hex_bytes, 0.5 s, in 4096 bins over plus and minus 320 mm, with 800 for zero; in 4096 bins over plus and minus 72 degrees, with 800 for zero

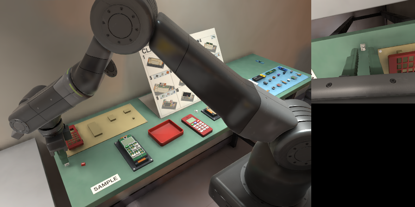R -323 556 485, 0 100 0, -46 0 89, 17. Base. Camera 594, -2 58 81, 100 4 0

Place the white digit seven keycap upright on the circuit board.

802803882800800800D77800800800
